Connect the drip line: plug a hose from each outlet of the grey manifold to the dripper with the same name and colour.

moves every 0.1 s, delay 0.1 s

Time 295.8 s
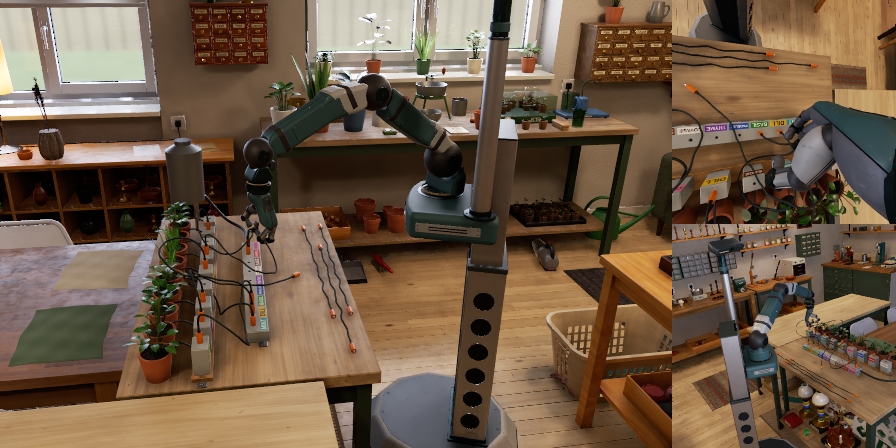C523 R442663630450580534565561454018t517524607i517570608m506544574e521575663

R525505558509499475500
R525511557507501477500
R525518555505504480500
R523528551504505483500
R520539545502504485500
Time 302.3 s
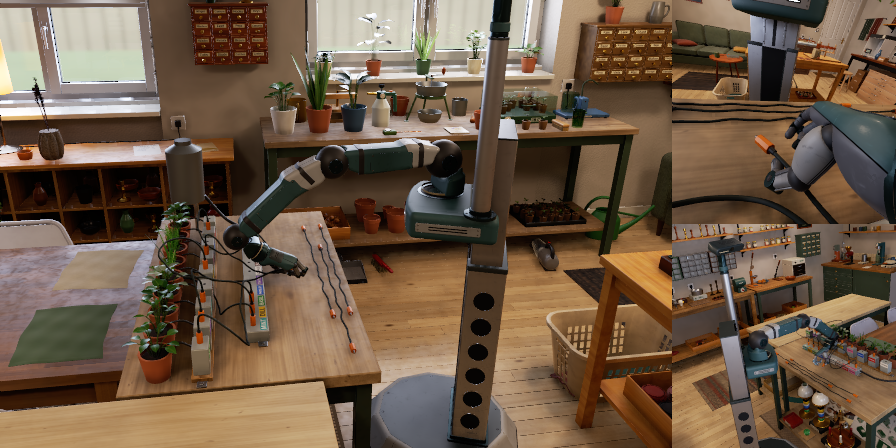C523 R464720677523585548593495465026t516519608i516576611m506544574e495627675

R499499501t499491510i500506506
R498499501500500500500t500498503i500503502
R498499501
R498498501
hold
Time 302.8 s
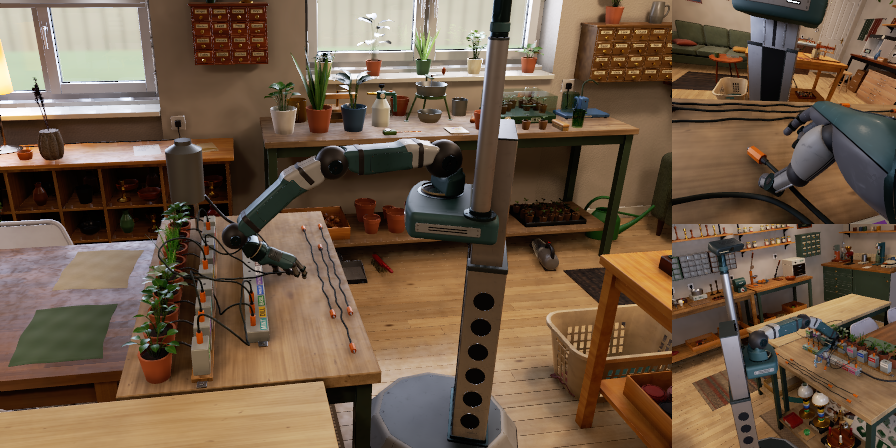C523 R463720677523585548593495464047t515504623i515589624m506544574e495628676

R499498500500500500500
R498499500
R498499501
R499499501
hold
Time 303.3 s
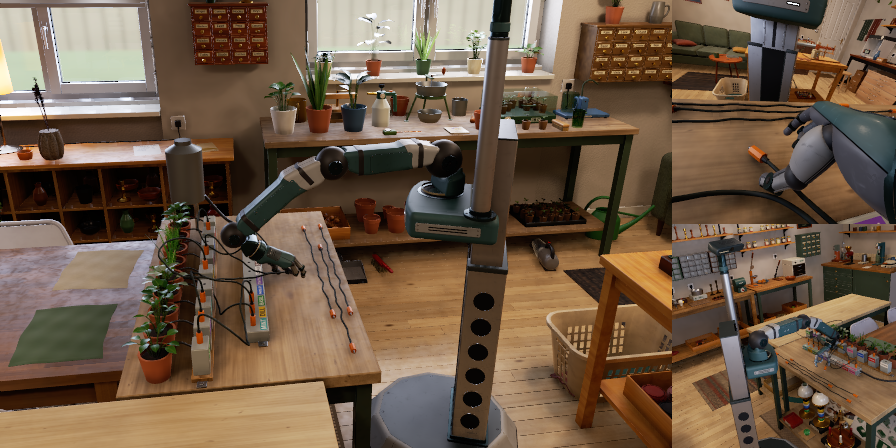C523 R462719677523585548593495464047t515504623i515589624m506544574e495629676

hold
hold
R500491500502502501500t501505496i501492489
R500480500503503503500t501510487i501488483
R500468500506506506500t501511484i501490485
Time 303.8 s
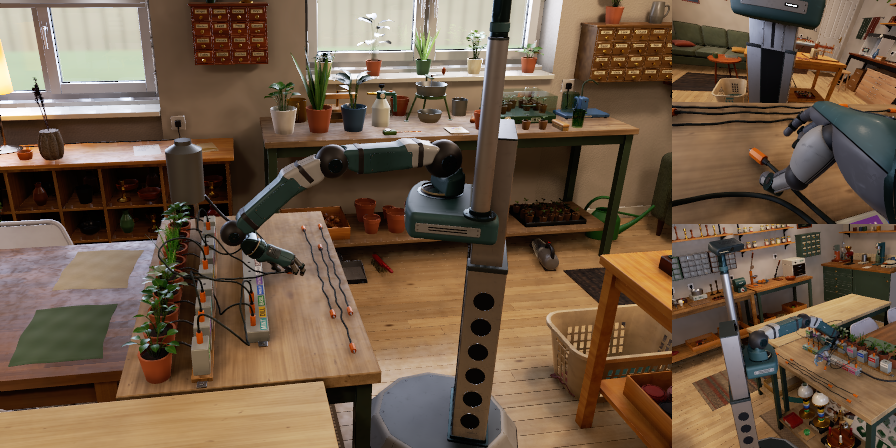C523 R462716677523584549593497463040t516507621i515583618m506544574e495627676

R501461500509509509500t500510487i501491493
R500464500512514513500t500510494i501490499
R499472500514518515500t501511498i502488500
R499483501514520516500t501510500i500495500
R499491501513522516500t501507500i500495500
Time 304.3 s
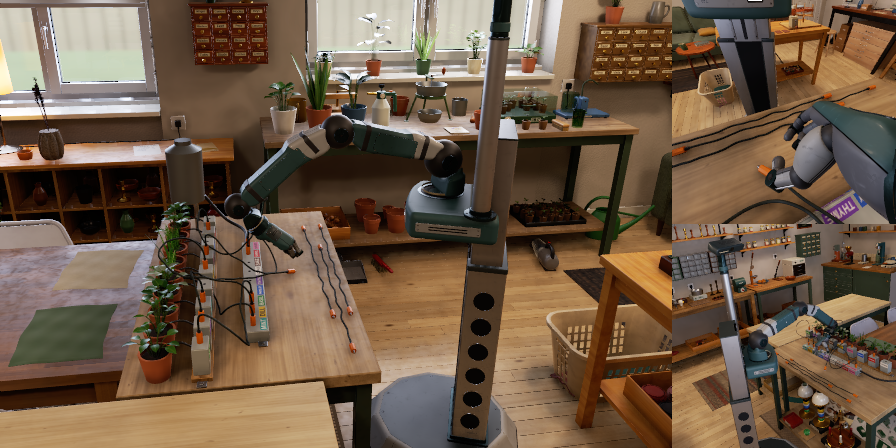C523 R461699677518578560579524444015t517525606i518566608m506544574e498605676

R499496502513523516500
R498498502511524515500t500496499i501498499
R498498502510524515500t500501498i501492497m500500498
R498498502509525515500t500500499i500498500m499500500
R498498502508525515500t501507498i501494498m500500498
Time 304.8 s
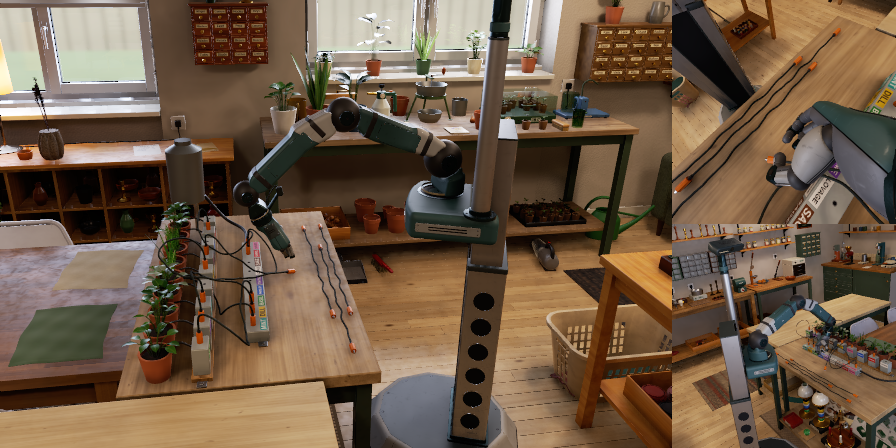C523 R461697678525570567539556427008t517529605i518560606m506544573e502593678

R498498502507525515500t500502501i499504501m500500501
R498498503506526514500
R498498503505527514500i499504502
R497499504504527513500
R497498503503527513500
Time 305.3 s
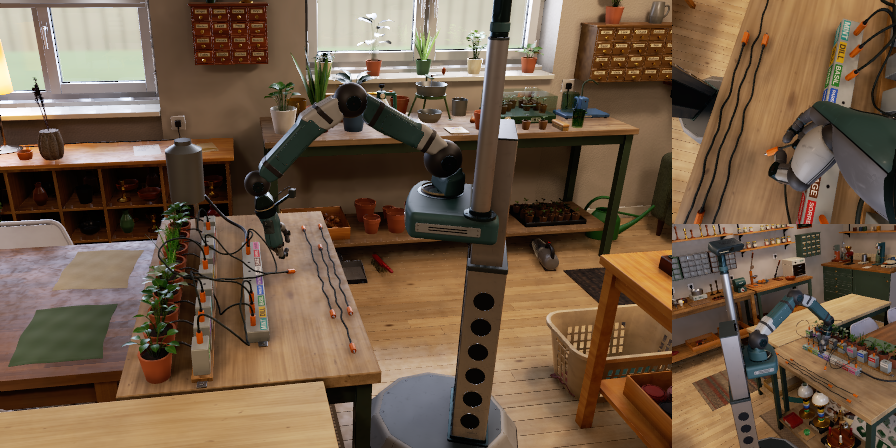C523 R460696679537571560487568428007t517531606i518563608m506543574e507584682

R498498503502527513500
R499498504501527513500
R498499504500528513500
R498499504499528513500
R498499504498528512500
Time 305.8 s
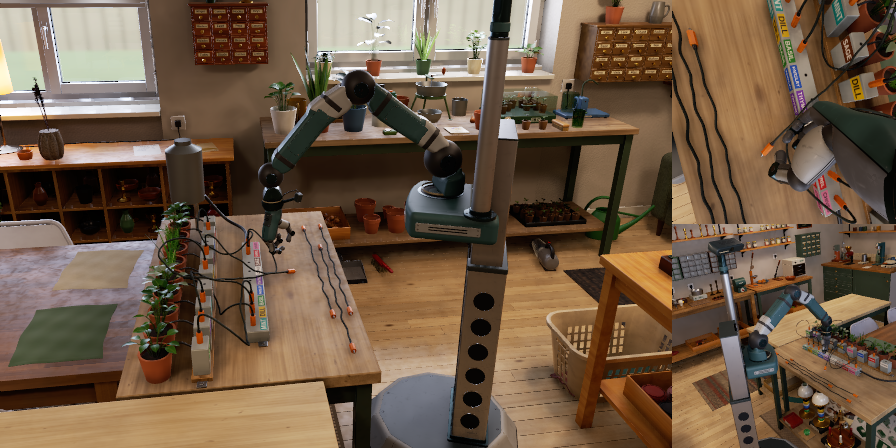C523 R459696680545580539439560448007t517531606i518563608m506543574e513576685

R499499504497527512500
R499500504496527512500
R500502504494527512500
R500504505493527512500
R500507505492527512500
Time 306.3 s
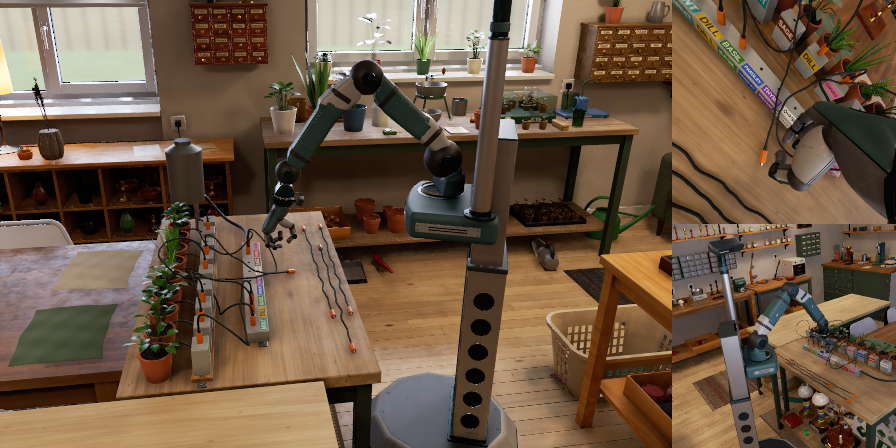C523 R459697681539591510410540483007t517531606i518563608m506543574e518569689

R500511504491527512500
R501516504490526512500
R501520505490524511500
R501522504490522511500
R501523503490519510500
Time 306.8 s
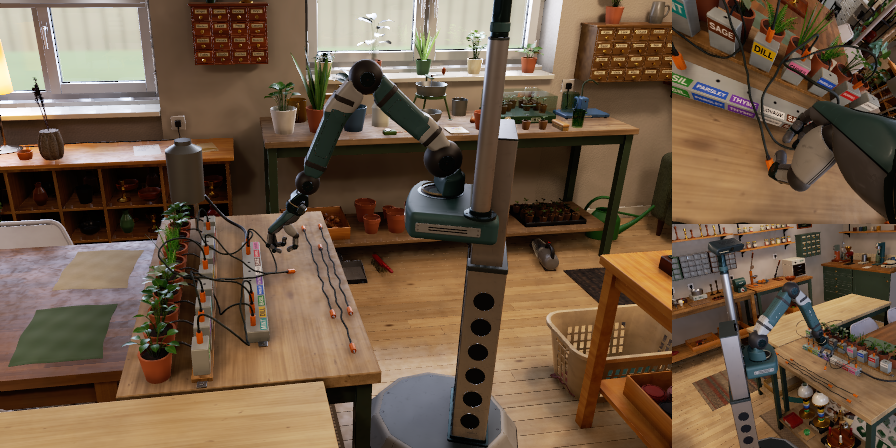C523 R458705682517597480405521522007t517531606i518563608m506543574e518569691

R501522503491517508500
R501520503492513507500
R502519503494511506500
R501515502495508505500
R500511501496506503500
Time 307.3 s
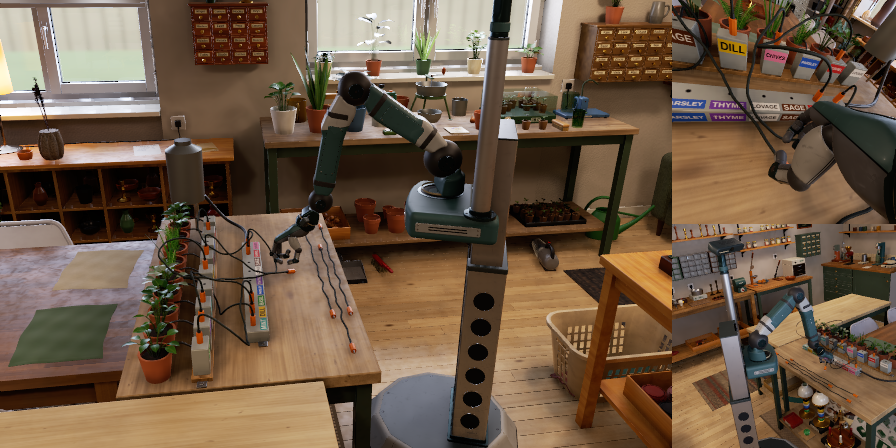C523 R458715682497593464411514544007t517531606i518563608m506543574e511578692

R500506501
hold
hold
hold
R500507499
R501514498
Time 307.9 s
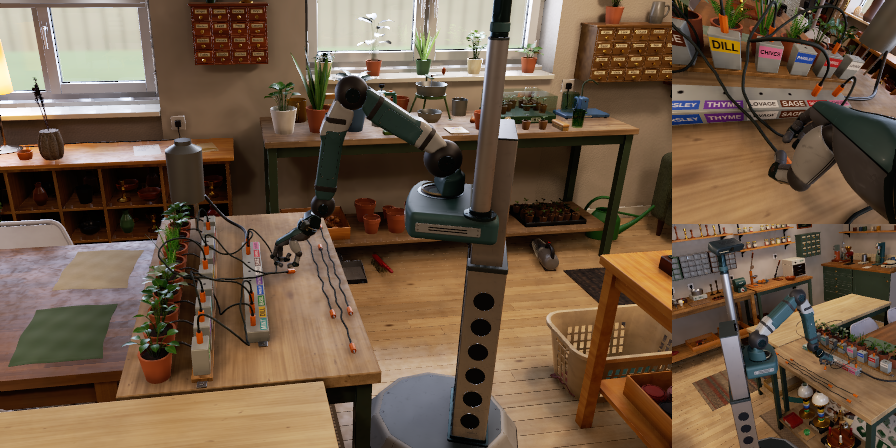C523 R457718682494592462413513547007t517531606i518563608m506543574e508582692

R500514498
R500509498
R501505499
R500503500
hold
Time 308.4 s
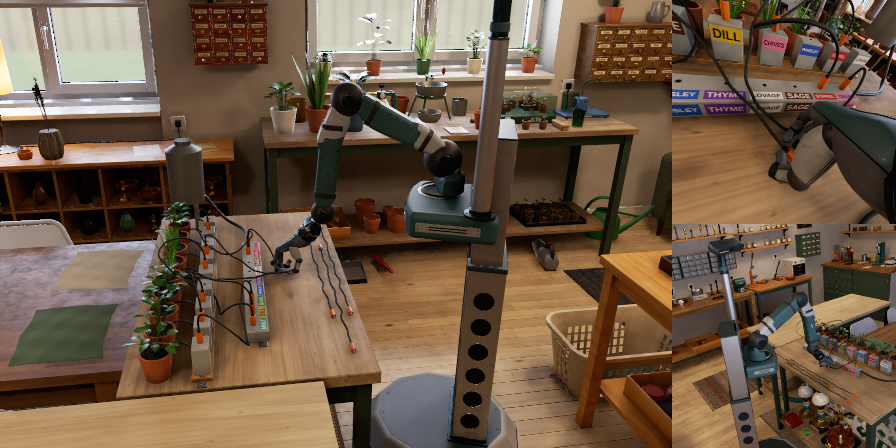C523 R458723681494592462413514547007t517531606i518563608m506543574e505585692

R500500500
hold
hold
Rt501505500i501495500
hold
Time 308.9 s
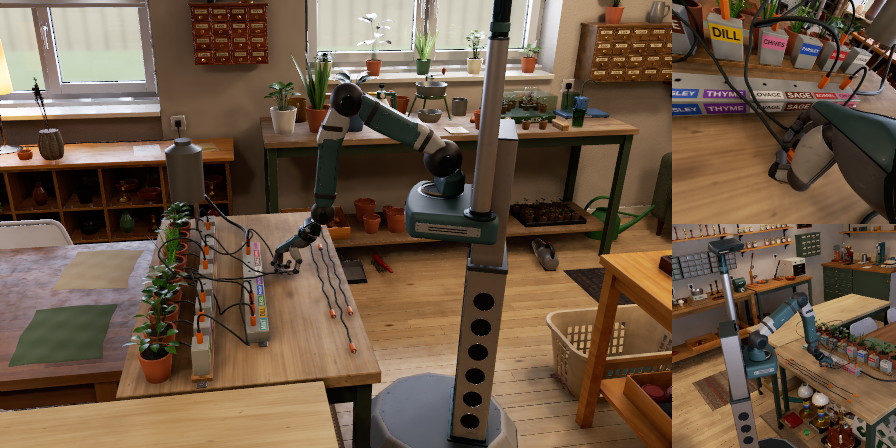C523 R458723681494592462413514547007t517531606i518563608m506543574e505586692

Rt500504500i500495500
Ri501495500
Ri501495500
Rt500501500i501495500
Rt500497500
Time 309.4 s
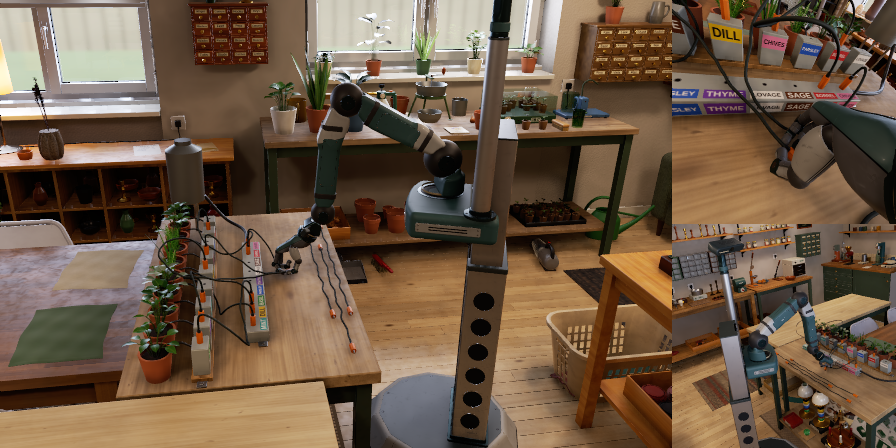C523 R458723681494592462413514547000t518536607i519556609m506543574e505586692

Rt501504498i501494497m500500499
Rt501509495i501491494m500500497
Rt501511495i501491494
Rt501511495i502491494m500500497
Rm500500497
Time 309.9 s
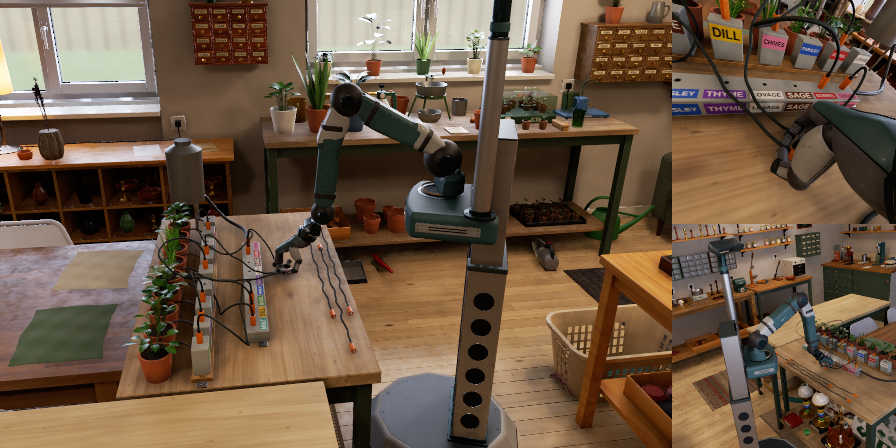C523 R458723681494592462413514547000t518536606i519553608m506544572e505586692

Rm500500497
Rt501507497i501493496m500500497
Rm500500497
R500499500500500501500m500500497
R499493499499501502500m500500497
